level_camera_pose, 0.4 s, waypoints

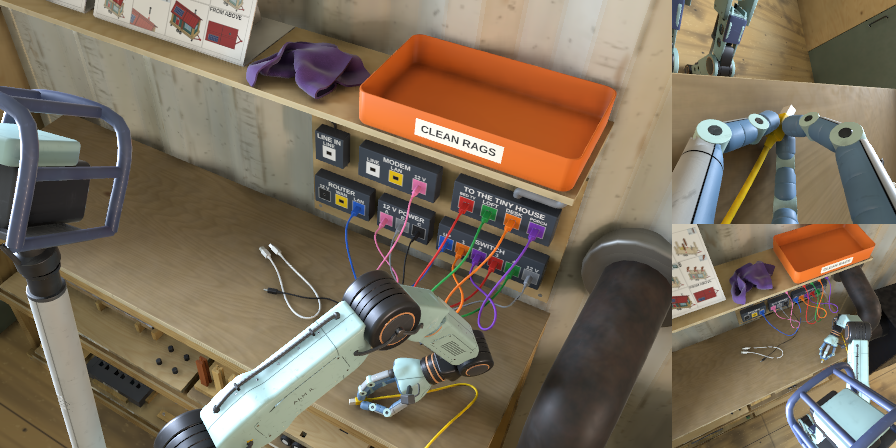R 57 1275 777, -85 51 -9, -32 -38 87, 7, tips 0 -13 146, 6 4 143, -11 8 147. Base. Camera 1298, 0 70 72, 100 0 0
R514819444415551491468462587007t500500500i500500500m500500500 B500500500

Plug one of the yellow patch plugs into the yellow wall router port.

R514815446415551491468462587000t500506497m505494497
